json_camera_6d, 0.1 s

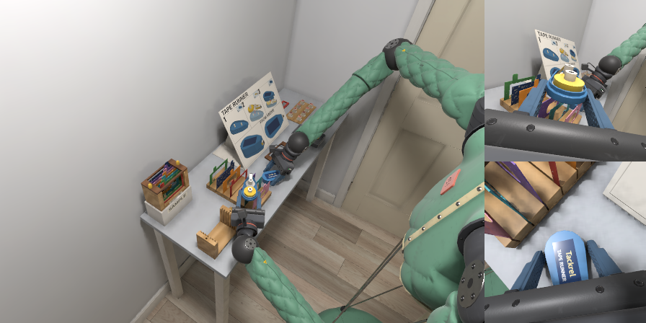R 123 68 1383, -53 70 47, -34 -69 64, 69. L 26 118 1111, 7 -75 66, 100 8 -2, 56. Camera 1048, 4 -70 -71
{"right": {"position": [0.123, 0.068, 1.383], "rotation": [-0.775, -0.184, -0.604, -0.338, -0.687, 0.643], "gripper": 0.069}, "left": {"position": [0.026, 0.118, 1.111], "rotation": [0.042, -0.660, -0.750, 0.997, 0.082, -0.016], "gripper": 0.056}}

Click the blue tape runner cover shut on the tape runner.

{"right": {"position": [0.123, 0.068, 1.384], "rotation": [-0.775, -0.185, -0.604, -0.337, -0.687, 0.643], "gripper": 0.029}, "left": {"position": [0.026, 0.118, 1.111], "rotation": [0.041, -0.659, -0.751, 0.997, 0.081, -0.017], "gripper": 0.046}}
